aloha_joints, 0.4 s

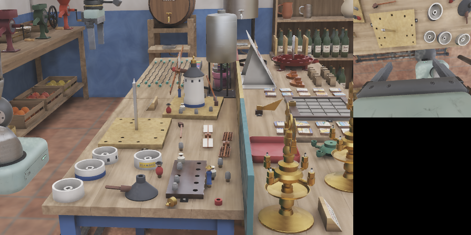R joints -34 -3 4 94 0 89 37, 340 232 393, 0 0 -100, 0 -100 0, 110. Torso joints 452. Base. Camera 795 -1416 647, -10 95 -31, 99 10 -3
[-0.591, -0.050, 0.063, 1.634, 0.003, 1.557, 0.654, 1.00, 0.452, 0.000, 0.000, 0.000]

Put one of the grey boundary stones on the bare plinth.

[-0.541, 0.052, 0.021, 1.620, -0.001, 1.471, 0.618, 0.33, 0.452, 0.000, 0.000, 0.000]
